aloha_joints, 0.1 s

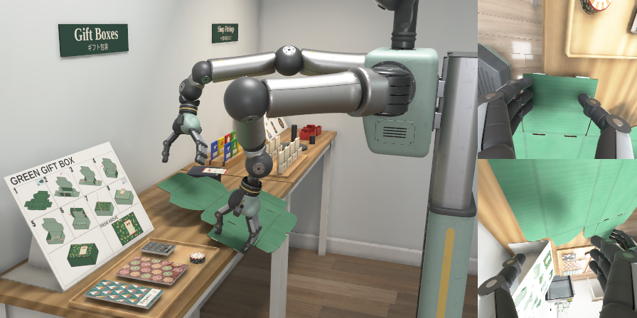R joints 99 -5 -126 34 -52 55 -33, 700 31 973, -7 43 -90, -100 -1 7, 105, tips 0 -62 145, 23 60 146, 0 60 146, -23 61 147. L joints 92 42 -123 121 -56 -32 -17, 466 200 807, 32 0 -95, 95 0 32, 74, tips 0 43 145, 23 -48 147, 0 -49 146, -23 -48 146. Torso joints 734. Base. Camera -15 1545 1408, 32 -91 -25, -94 -33 2
[1.603, 0.737, -2.144, 2.115, -0.979, -0.566, -0.305, 0.59, 0.000, 0.043, 0.145, 0.023, -0.048, 0.147, 0.000, -0.049, 0.146, -0.023, -0.048, 0.146, 1.719, -0.079, -2.197, 0.588, -0.913, 0.961, -0.574, 0.83, 0.000, -0.062, 0.145, 0.023, 0.060, 0.146, 0.000, 0.060, 0.146, -0.023, 0.061, 0.147, 0.734, 0.000, 0.000, 0.000]

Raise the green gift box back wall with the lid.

[1.575, 0.753, -2.164, 2.153, -0.928, -0.708, -0.316, 0.61, 0.000, 0.048, 0.145, 0.023, -0.049, 0.147, 0.000, -0.048, 0.147, -0.023, -0.048, 0.147, 1.669, -0.159, -2.310, 0.425, -0.809, 1.091, -0.517, 0.84, 0.000, -0.062, 0.144, 0.023, 0.061, 0.146, 0.000, 0.061, 0.146, -0.023, 0.061, 0.146, 0.734, 0.000, 0.000, 0.000]
